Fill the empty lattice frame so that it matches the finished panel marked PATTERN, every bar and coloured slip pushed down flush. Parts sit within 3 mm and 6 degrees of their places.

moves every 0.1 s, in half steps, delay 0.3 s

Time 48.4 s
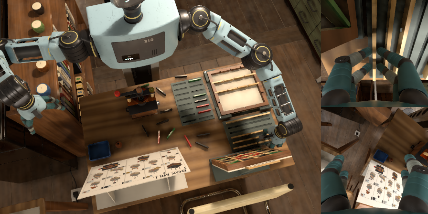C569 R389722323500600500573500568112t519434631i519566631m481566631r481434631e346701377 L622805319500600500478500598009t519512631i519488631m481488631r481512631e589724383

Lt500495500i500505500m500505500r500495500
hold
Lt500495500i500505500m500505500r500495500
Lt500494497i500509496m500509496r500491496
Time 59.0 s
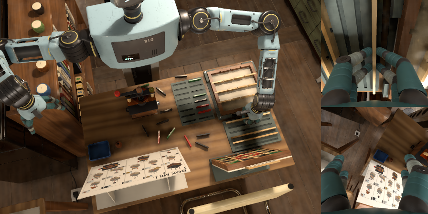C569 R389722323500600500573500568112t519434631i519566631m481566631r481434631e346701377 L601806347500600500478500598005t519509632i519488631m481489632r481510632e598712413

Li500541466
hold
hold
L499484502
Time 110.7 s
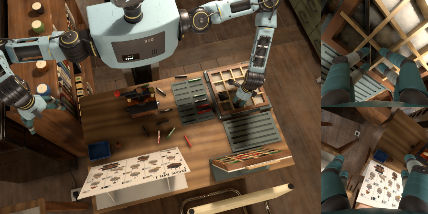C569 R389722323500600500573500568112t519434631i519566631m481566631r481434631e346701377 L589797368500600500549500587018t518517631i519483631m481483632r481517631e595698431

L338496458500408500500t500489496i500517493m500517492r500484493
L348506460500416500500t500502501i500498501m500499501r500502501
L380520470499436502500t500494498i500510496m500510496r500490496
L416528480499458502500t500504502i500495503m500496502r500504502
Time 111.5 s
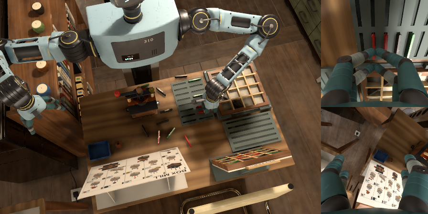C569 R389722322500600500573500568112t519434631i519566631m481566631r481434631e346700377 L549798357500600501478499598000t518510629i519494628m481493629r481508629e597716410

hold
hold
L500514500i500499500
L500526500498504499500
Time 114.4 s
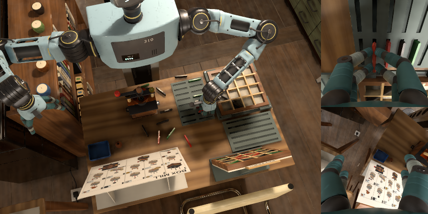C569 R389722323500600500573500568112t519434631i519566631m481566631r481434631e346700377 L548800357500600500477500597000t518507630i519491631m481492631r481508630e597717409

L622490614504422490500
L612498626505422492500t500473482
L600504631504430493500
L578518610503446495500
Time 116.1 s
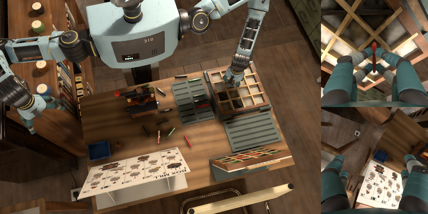C569 R389722323500600500573500568112t519434631i519566631m481566631r481434631e346701377 L583798393507600506416502554000t518507630i519491631m481492631r481508630e589688442

L496504495497500501500
L498504499493500503500
L499504502490500505500
L501506506489500507500t500473483i500542462m500541463
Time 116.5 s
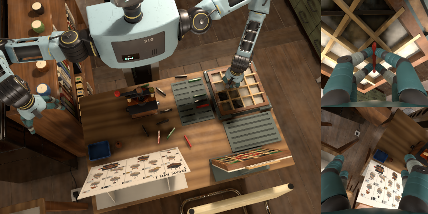C569 R389722323500600500573500568112t519434631i519566631m481566631r481434631e346701377 L583799393506600506416502554000t518507630i519491631m481492631r481508630e590689441

L501506506490500505500
L501506506
L501506503496500502500
L501504503
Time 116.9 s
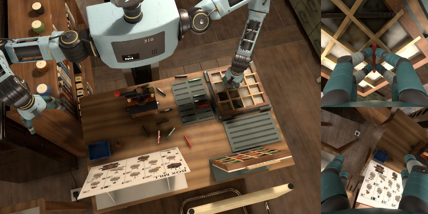C569 R389722323500600500573500568112t519434631i519566631m481566631r481434631e346701377 L583800393503600501416502554000t518507630i519491631m481492631r481508630e589688442

hold
hold
hold
Lt500486493i500526484m500525485r500477486
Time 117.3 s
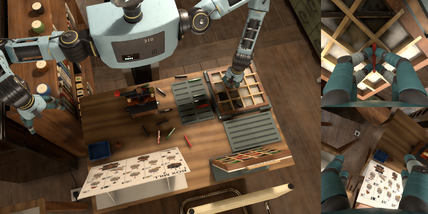C569 R389722323500600500573500568112t519434631i519566631m481566631r481434631e346701377 L583801393502600499416503554000t518507630i519491631m481492631r481508630e589688442

Lt499500500i500499500m500501500r500501500
Lt500502500i500498500m500498500r500502500
Lt500504500i500496500m500496500r500504500
Lt500506500i500494500m500494500r500506500
Lt500507500i500493499m500493499r500507500
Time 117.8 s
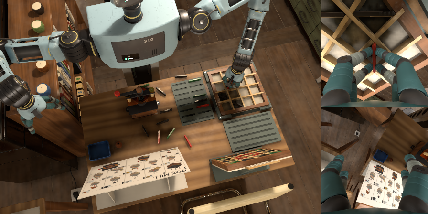C569 R389722323500600500573500568112t519434631i519566631m481566631r481434631e346701377 L583801393502600499416502554003t518509630i519490631m481490631r481509631e589687442

Lt501508501i500493500m500493500r500508501
Lt501508501i500493500m500493500r500508501
Li500498501m500498501r500507502
Lt500505501i500501500m500501500
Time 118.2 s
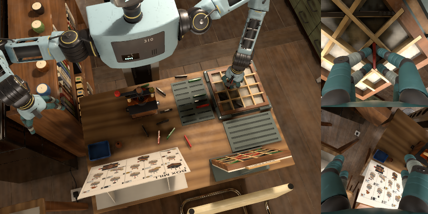C569 R389722323500600500573500568112t519434631i519566631m481566631r481434631e346701377 L583801393502600499416502554012t518514630i519486630m481486630r481513630e589687442

hold
Lt500503502
Lt500502502i500501500m500501500
hold
L499502502t500501501
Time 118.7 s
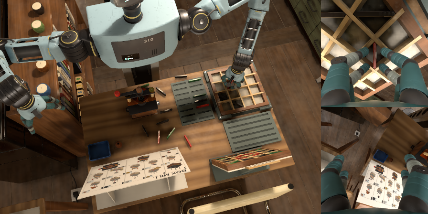C569 R389722323500600500573500568112t519434631i519566631m481566631r481434631e346701377 L583801393502600499416502554020t519519631i519483631m481483631r481518631e589687442

L500492500e495502508
L504480498r500502501
L515480491502500501500t500499500r500499500
L525486487502500504500t500498499r500497499
L522504488t500497499r500496499
L514518492
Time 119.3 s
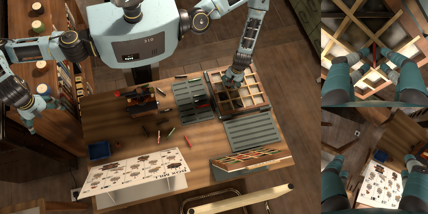C569 R389722323500600500573500568112t519434631i519566631m481566631r481434631e347701377 L584799393502600499416502554020t519519632i519483631m481483631r481521632e588687444

L507522497
L502518501
hold
hold
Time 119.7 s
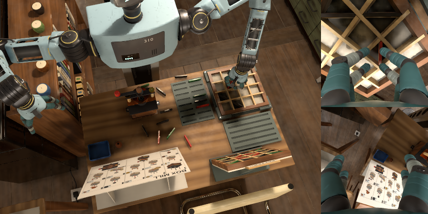C569 R389722323500600500573500568112t519434631i519566631m481566631r481434631e346701377 L587799391500600500416500554018t519517631i519483631m481483631r481517631e589688443

hold
Lt500501501
Lt500502501r500501501
hold
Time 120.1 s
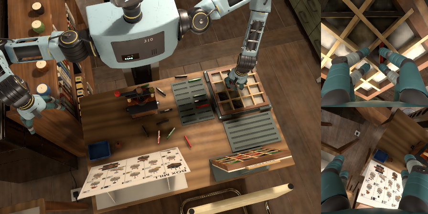C569 R388722323500600500573500568112t519434631i519566631m481566631r481434631e346701377 L587801391500600500416500554016t519516631i519483631m481483631r481516631e590689441

L500496500
L499480497r500502501
L484466481500510500500t499502501
L459456453500528500500t499500500r500501500
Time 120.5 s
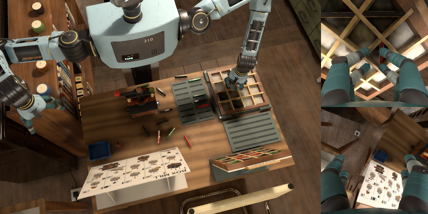C569 R388722323500600500573500568112t519434631i519566631m481566631r481434631e346701377 L587801391500600500416500554016t519516631i519483631m481483631r481516631e590689442

L430462423500552500500r500500499
L410476399500574500500t500499499
L399488385500592500500r500499500
L395496378500604500500
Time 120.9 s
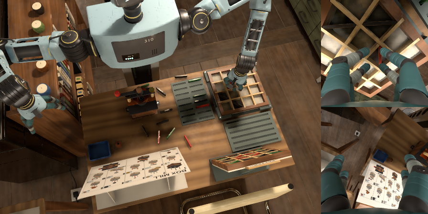C569 R389722323500600500573500568112t519434631i519566631m481566631r481434631e347701377 L581795385500600500424500565018t518517631i519483631m481483631r481517631e590689441

L395498378497612501500
L395498381499616502500
L396498383499620502500e500596363
L396498383497620501500e482588355
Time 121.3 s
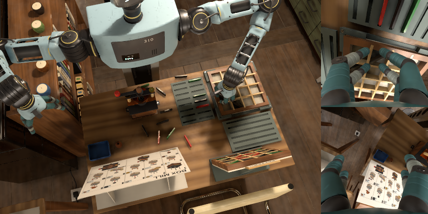C569 R389722323500600500573500568112t519434631i519566631m481566631r481434631e347701377 L565794365500600501469499595017t518516631i519483631m481483631r481517631e597703424

L394498382497620501500e469576353
L393498381497616501500e454564351
L391500380498608499500
L391502380498598499500
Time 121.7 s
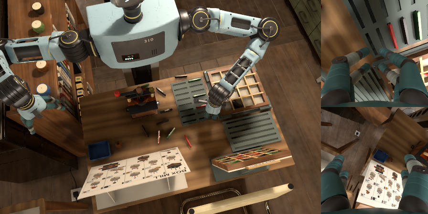C569 R389722323500600500573500568112t519434631i519566631m481566631r481434631e346701377 L550794348500600501528499596017t518516631i519483631m481483631r481516631e597715408

L405514396497580501500
L428528422497558501500
L455534451497534501500
L479528477
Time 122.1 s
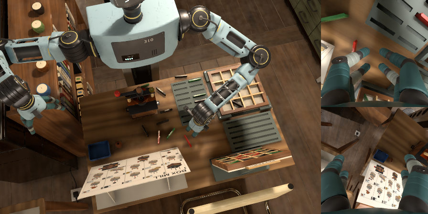C569 R389722323500600500573500568112t519434631i519566631m481566631r481434631e346701377 L533794328500600501577499563017t518516631i519483631m481483631r481516631e588725383

L493518493497506501500
L500508500
hold
hold
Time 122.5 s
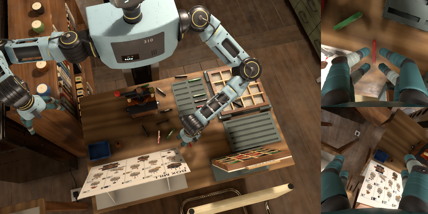C569 R388722323500600500573500568112t519434631i519566631m481566631r481434631e346701377 L525799320501600501589499546017t518516631i519483631m481483631r481516631e579729372

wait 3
L503500502
hold
L503500502
hold
hold
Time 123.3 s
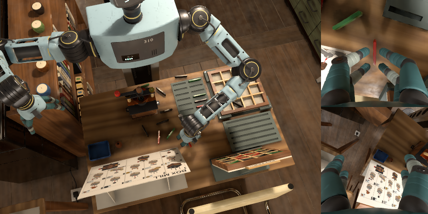C569 R388722323500600500573500568112t519434631i519566631m481566631r481434631e346701377 L525800319500600500589500546017t518516631i519483631m481483631r481516631e579730372

hold
L502512501
L502524501
L502534501
L502534501
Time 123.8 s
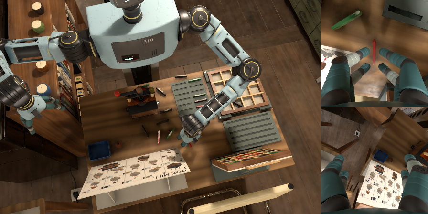C569 R388722323500600500573500568112t519434631i519566631m481566631r481434631e346701377 L526800319500600500589500546017t518516631i519483631m481483631r481516631e579730372

L501528503
L501520503
hold
hold
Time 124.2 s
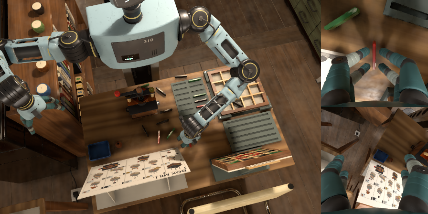C569 R388722323500600500573500568112t519434631i519566631m481566631r481434631e346701377 L526805319500600500589500546017t518516631i519483631m481483631r481516631e578732372

hold
Lt500496500i500505500m500504500r500495500
hold
Lm500504500r500495500
Lt500496500i500505500m500504500r500494500
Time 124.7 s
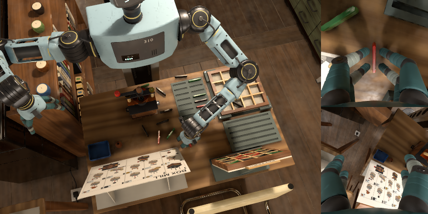C569 R388722323500600500573500568112t519434631i519566631m481566631r481434631e346701377 L526807319500600500589500546017t518516631i519483631m481483631r481516631e578733372

Lt500496500i500505500m500504500r500495500
Lt500496500i500505500m500504500r500495500
Lt501500500i500501500m500501500r500498499
Lt501489495i500518491m500518491r500481490
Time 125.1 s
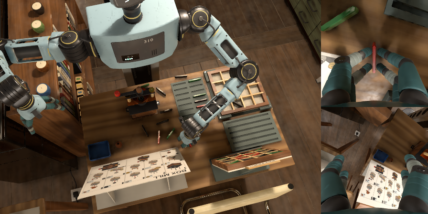C569 R388722323500600500573500568112t519434631i519566631m481566631r481434631e346701377 L526807319500600500589500546008t518512631i519488631m481488631r481511631e578733372

Lt500478487i500534477m500534478r500466476
Lt500471480i500542464m500542465r500458463
Lr500459464
Lt500473482i500540465
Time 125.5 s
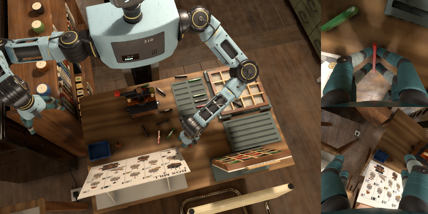C569 R388722323500600500573500568112t519434631i519566631m481566631r481434631e346701377 L526807319500600500589500546003t519510631i519491631m481489631r481508631e578733372

hold
hold
L502482501
L502462504
L514436516502498501500
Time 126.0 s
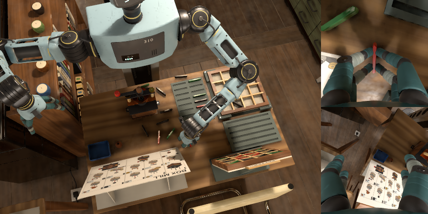C569 R388722323500600500573500568112t519434631i519566631m481566631r481434631e346701377 L526807319500600500589500546000t519508629i519492630m481491630r481507630e578733372

L529422532502494501500
L556426561502490501500e560454559
L581444589503484502500e572452592
L602466608503480502500e576446620
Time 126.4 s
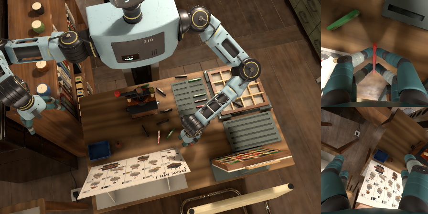C569 R388722322500600500573500568112t519434631i519566631m481566631r481434631e346701377 L527799321500600500588500547000t519508629i519492630m481491630r481507630e581729374

L611482621505476503500
L615492626505472503500
L615498629505470503500
L615500629505470503500
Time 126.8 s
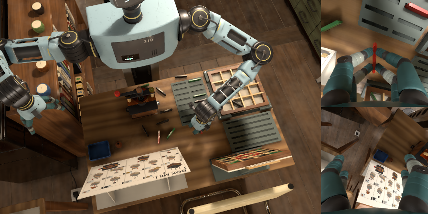C569 R388722323500600500573500568112t519434631i519566631m481566631r481434631e346701377 L540792334499600501584501554000t519508629i519492630m481491630r481507630e590723386

L617500630505470503500
L617498630504470505500
L617498627504470505500
L617498627504470505500e458410620
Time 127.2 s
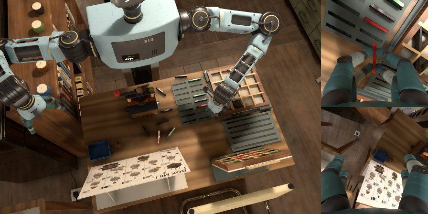C569 R389722323500600500573500568112t519434631i519566631m481566631r481434631e346701377 L558791354496600502574501567000t519508629i519492630m481491630r481507630e598712411

L617500627503472502500e451422601
L615500626503474502500e448434588
L609506620502478501500e453448567
L590520598502484501500e470472540
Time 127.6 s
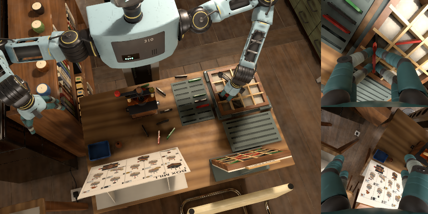C569 R389722323500600500573500568112t519434631i519566631m481566631r481434631e346701377 L577791375493600503562502578000t519508629i519492630m481491630r481507630e594696434

L564534571502488501500
L536534541
L516524519
hold
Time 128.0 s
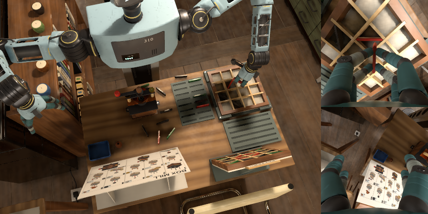C569 R389722323500600500573500568112t519434631i519566631m481566631r481434631e346701377 L594793393491600502552503585000t519508629i519492630m481491630r481507630e587687446

hold
Lt500474483m500540465r500460465
hold
hold
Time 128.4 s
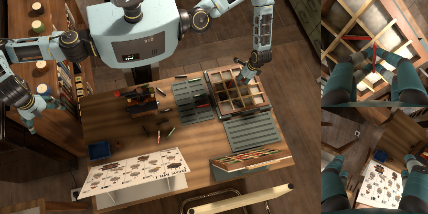C569 R389722323500600500573500568112t519434631i519566631m481566631r481434631e346701377 L597797397491600503550502586000t519508629i519492630m481491630r481507630e587687446

hold
hold
L498500499
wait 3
L500502500
L498506499
L498510499501500498500
L498512499
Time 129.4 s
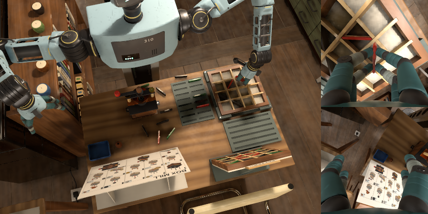C569 R389722323500600500573500568112t519434631i519566631m481566631r481434631e346701377 L597797396491600503550502586000t519508629i519492630m481491630r481507630e587688446

L501512498
L504508498
L506504499498500496500i501540464r501460466
L503504502495500492500
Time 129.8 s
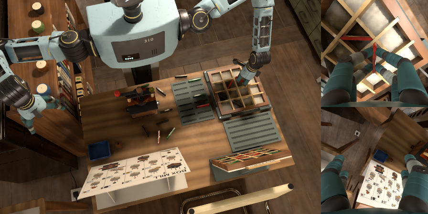C569 R389722323500600500573500568112t519434631i519566631m481566631r481434631e346701377 L597799396492600504551501586000t519508629i519492630m481491630r481507630e588688445

L499504502494500491500
L496506502493500489500
L495504504494500491500
L496504502495500492500
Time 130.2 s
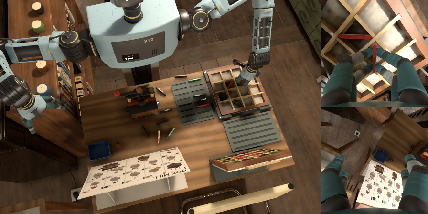C569 R389722323500600500573500568112t519434631i519566631m481566631r481434631e346701377 L597800396494600502551501586000t519508629i519492630m481491630r481507630e588689444

hold
L497502501
hold
hold
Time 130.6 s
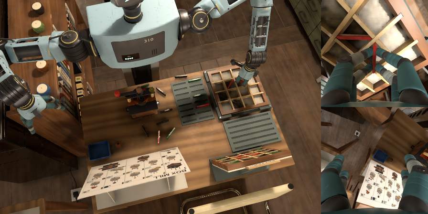C569 R389722323500600500573500568112t519434631i519566631m481566631r481434631e346701377 L597801396499600499551501586000t519508629i519492630m481491630r481507630e588688445

hold
Lt500486493i501524485m501524485r501476486
Lt500500499i500501500m500499500r500499500
Lt500502500i500498500m500498500r500502500
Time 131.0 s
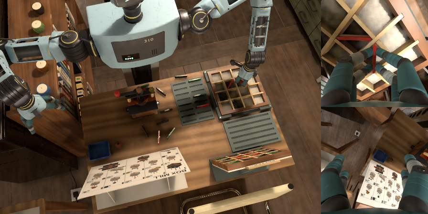C569 R389722323500600500573500568112t519434631i519566631m481566631r481434631e346701377 L597801396499600499551501586000t519508629i519492630m481491630r481507630e588688445

Lt500504500i500496500m500496500r500504500
Lt500503500i500496500r500504500
Lm500497500
Lt500502500i500496500m500497500r500502499
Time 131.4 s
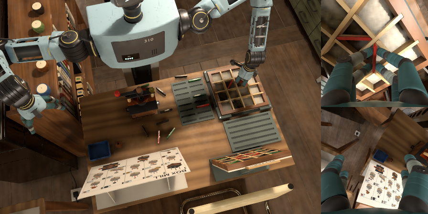C569 R389722323500600500573500568112t519434631i519566631m481566631r481434631e346701377 L597801396499600499551501586004t519511630i519490631m481488631r481509631e588688445

Lr500502499
Li500496500m500497500
L500498500t500499500i500496501r500501500
hold
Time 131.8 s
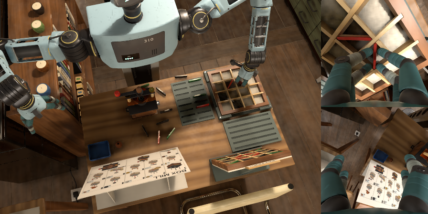C569 R389722323500600500573500568112t519434631i519566631m481566631r481434631e346701377 L597801396499600499551501586010t519514630i519488630m481486630r481512630e588688445

Li500497501r500501501
Lt500501501i500499501m500500501r500503501
Lt500502501
hold
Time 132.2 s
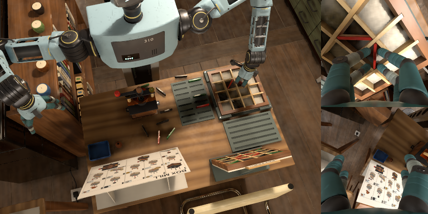C569 R389722323500600500573500568112t519434631i519566631m481566631r481434631e346701377 L597801396499600499551501586013t519513630i519484631m481484630r481513630e588688445

hold
L499490502
L497480498i500500499
L491480488t500501500
L486488477501500498500m500499500
L487504480t500501500i500499500r500501500
L491518488t500501501
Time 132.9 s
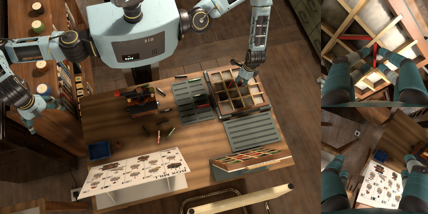C569 R389722323500600500573500568112t519434631i519566631m481566631r481434631e346701377 L597800396499600499551501586015t519515630i519484631m481484631r481516631e587687446

L496520495
L498518499
hold
hold
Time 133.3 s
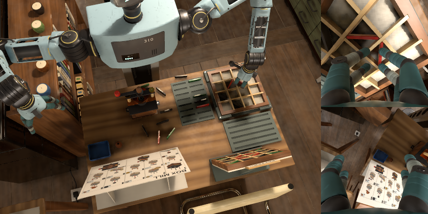C569 R389722323500600500573500568112t519434631i519566631m481566631r481434631e346701377 L595799393500600500551500586016t519516631i519484630m481484631r481516631e588688444

L500506500500500500500t500501500
L500506500
hold
Lt500502501
